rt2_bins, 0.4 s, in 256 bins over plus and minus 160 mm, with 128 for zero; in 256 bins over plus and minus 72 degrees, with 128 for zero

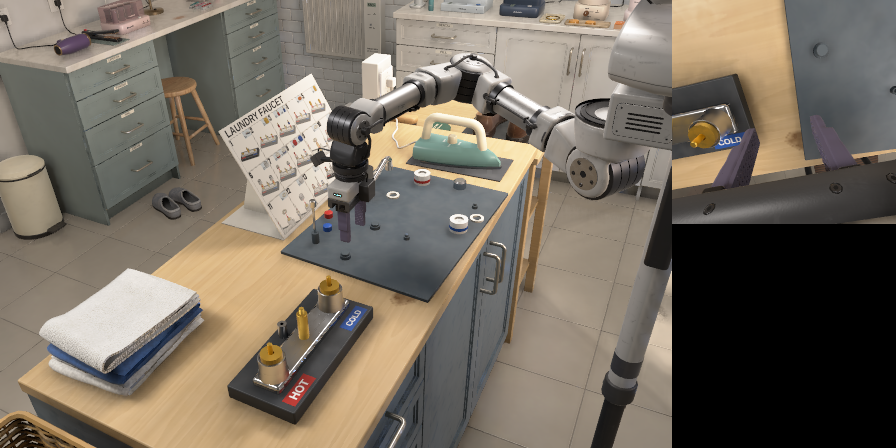R 659 210 154, 0 0 -100, 6 -100 0, 56. Base. Camera 106 1108 838, 46 -70 -54, -85 -52 -5

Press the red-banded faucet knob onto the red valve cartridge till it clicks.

0 140 35 122 128 128 128 124 128 128 128
